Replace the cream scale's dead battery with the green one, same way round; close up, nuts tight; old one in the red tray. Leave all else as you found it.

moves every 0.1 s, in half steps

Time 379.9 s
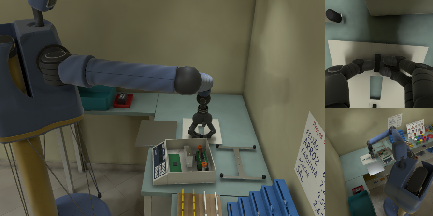C530 R557764617500600500400500506011t500481658i515517658m485512659e523629527

Rt500525483i500482490m500479486
R497492501t500525484i500484492m500477486
R497476501i500483492m500476486
R497454501i500483491m500476485
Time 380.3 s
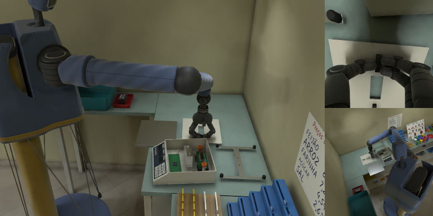C530 R557763617500600500400500506007t500483658i515514657m485513660e523628526

R496426498m500475484
R496406494
R491394481e488450468
R486392468500498500500e481446453
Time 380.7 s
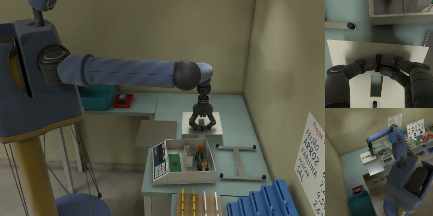C530 R556745615501600499400501506007t500483658i515514657m485513660e521619521

R480404445e473456432
R475420428501496503500e466470418
R471444411e461484411
R469464401500496500500e454486406
